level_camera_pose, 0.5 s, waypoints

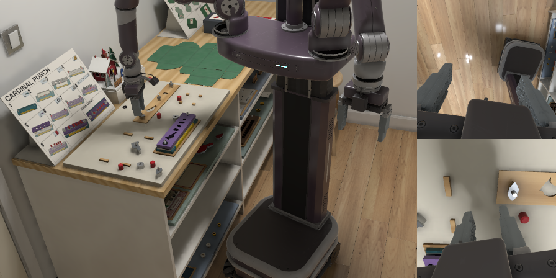R -338 954 1625, 1 100 -1, 16 1 99, 36. L 334 708 1037, 0 100 0, -80 0 60, 94. Base. Camera 1048, -4 56 83, 100 7 0
R416738656501600499516501599036 L583677509500600500420500560094 B500500500

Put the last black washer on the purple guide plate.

R397740688500600500590500544040
